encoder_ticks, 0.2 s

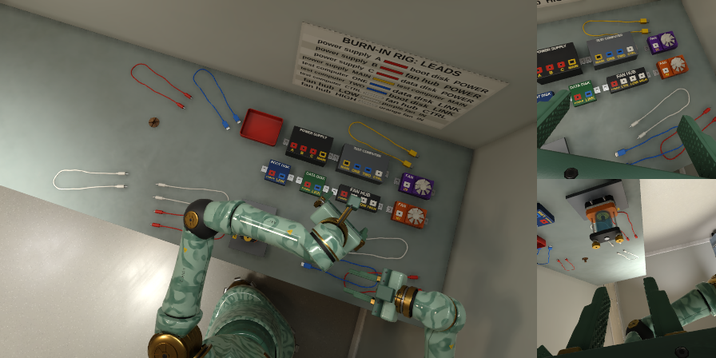R joints 94 12 -63 67 -87 105 -91, 476 61 361, -41 71 -57, -87 -49 1, 36. L joints 113 38 -73 95 117 -119 94, 571 197 417, 56 0 -83, 0 -100 0, 110. Torso joints 347. Base. Camera 375 271 1272, 13 13 -98, 74 -67 1
3113,2182,1330,2808,1060,3239,1011,36,3333,2481,1214,3129,3376,692,3123,110,347,0,0,2048

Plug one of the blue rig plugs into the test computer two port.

3120,2192,1335,2840,1063,3226,1035,36,3358,2490,1204,3145,3388,695,3132,110,324,0,0,2048
